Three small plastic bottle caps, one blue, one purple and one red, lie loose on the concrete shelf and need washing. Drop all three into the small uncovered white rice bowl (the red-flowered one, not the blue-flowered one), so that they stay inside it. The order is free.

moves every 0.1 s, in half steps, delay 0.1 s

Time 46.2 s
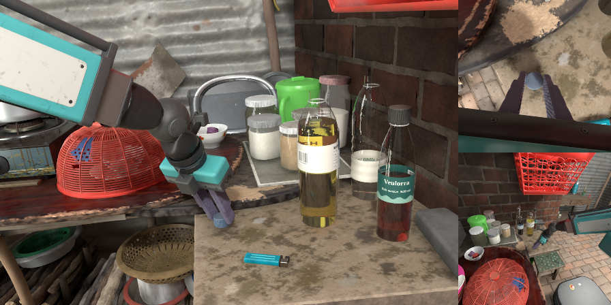C519 R487599435524589539585500448032e454524394

R497446536502496499500
R497464536502496499500
R499482524
hold
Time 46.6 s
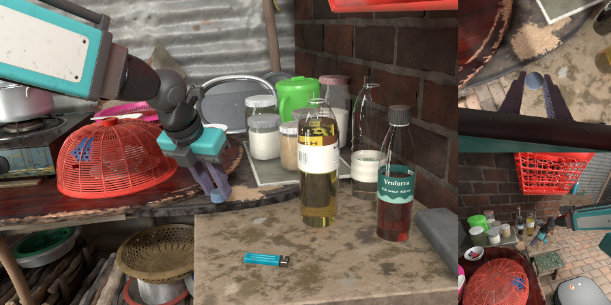C519 R486588442523589540587500450032e454515398

hold
hold
hold
R498490522503496501500
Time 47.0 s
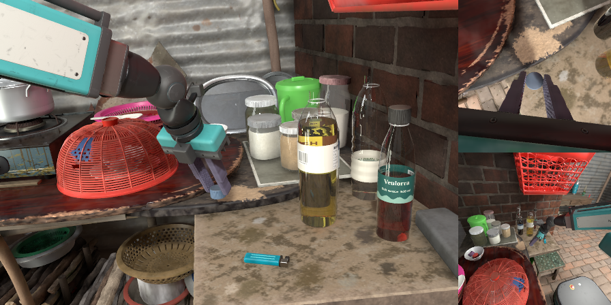C519 R486587443523588540587500450032e454515399

R496480549503494501500
R494470578502490499500
R490466596504488499500
R490466605504488499500
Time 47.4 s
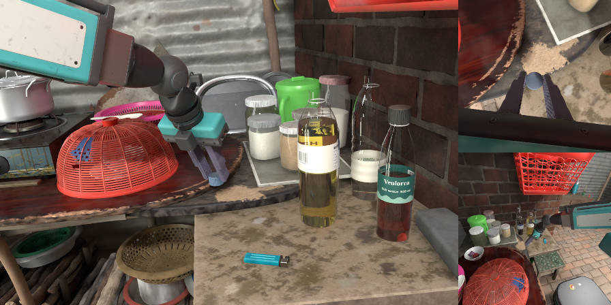C519 R485582455521588543589500455032e454512406

R488470608506490498500
R488472608506488498500
R489474609506488500500
R489478609504488500500
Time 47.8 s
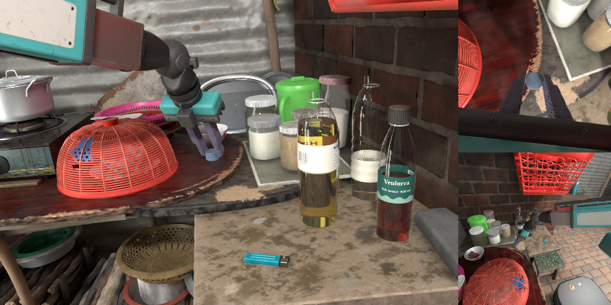C519 R483576478519586547593500463032e455508424

R491478609504490499500
R488478608506490498500
R488480608506490498500
R489484609506490498500
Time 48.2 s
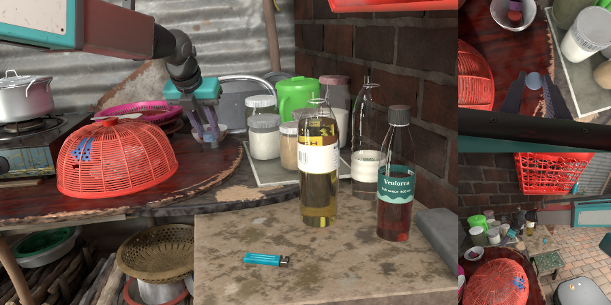C519 R480571501516585550595500470032e456506443

R490488611506490500500
R491496609506490500500
R490504607504490499500
R491514598504492499500
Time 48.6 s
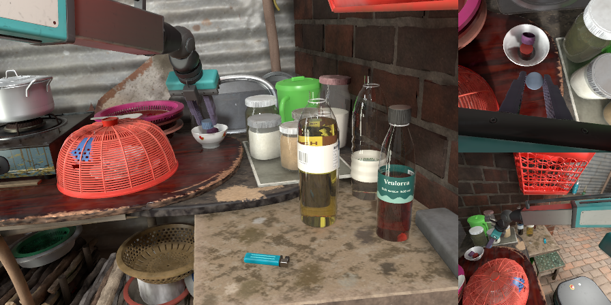C519 R478570524512583554597500477032e457505463

R492518583504492499500
R495518560
R497514542502498499500
R498508522502498499500
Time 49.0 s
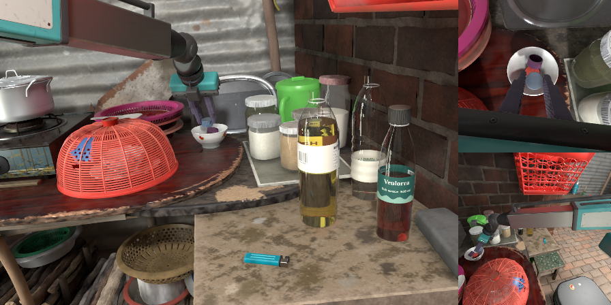C519 R477574540511582556598500481032e458510478

hold
hold
hold
R499524498
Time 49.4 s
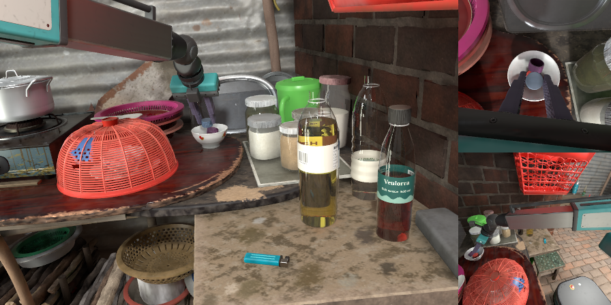C519 R476574542511582556598500482032e458511481

R499544498500500500510
R500546500500500500508
R500530500
R499514498
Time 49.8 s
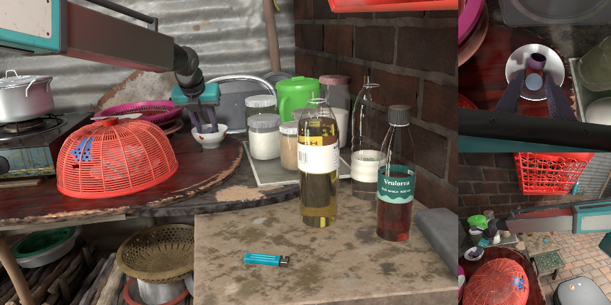C519 R476582542511582556598500482043e458517481

R499506498
hold
hold
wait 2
R500480500
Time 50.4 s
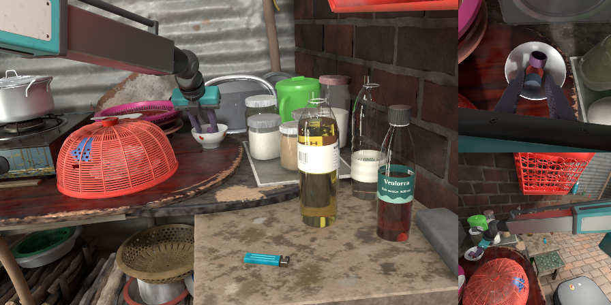C519 R476583542511582556598500482040e458519481

R501458497
R499440492
R498432484498500501540
R492432464498500501540
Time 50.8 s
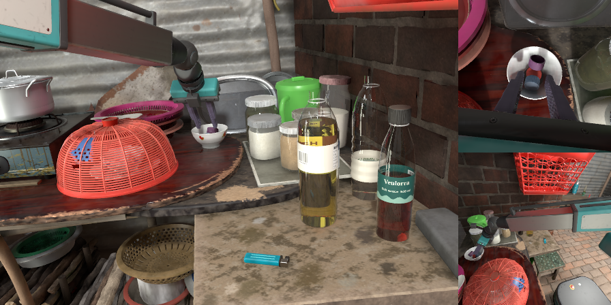C519 R476576541511582556598500482040e458512480

R490434448498500501540
R489438438498500501540
R489440438496500501540
R491448443496500501540
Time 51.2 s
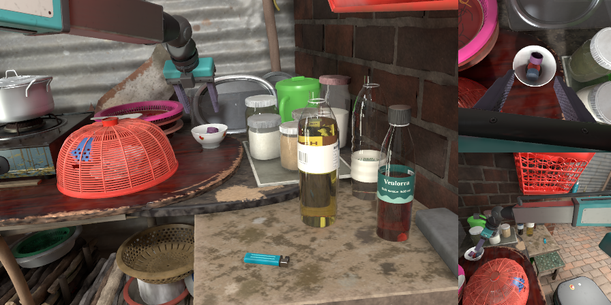C519 R474561531510583555598500482083e456499471

R492456452498500501525
R494468464
R496478478
R498490490
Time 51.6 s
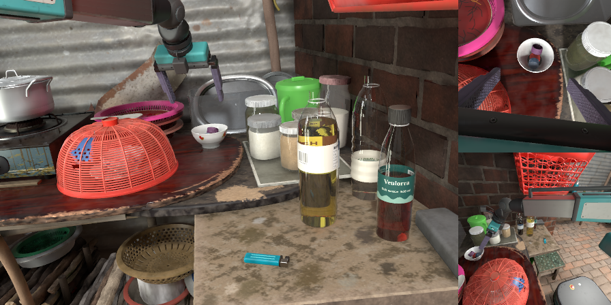C519 R472552521510584554598500482128e454490461

hold
R500500500
hold
hold
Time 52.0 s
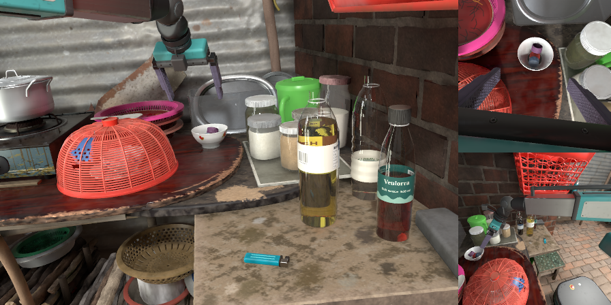C519 R472551519510584554598500482128e454489460

hold
hold
hold
hold
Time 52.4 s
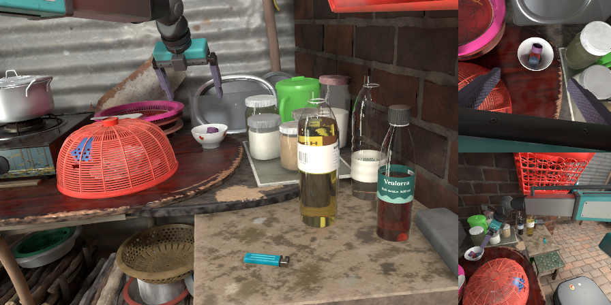C519 R472551519510584554598500482128e454489460

hold
hold
hold
hold
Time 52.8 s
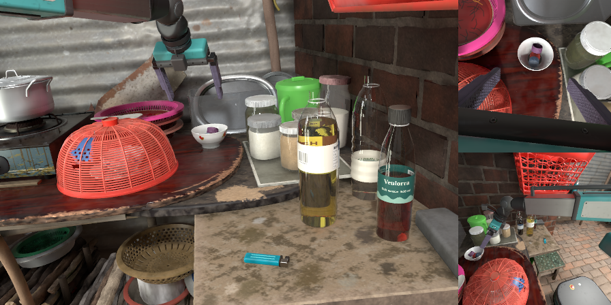C519 R472551519510584554598500482128e454489460

done
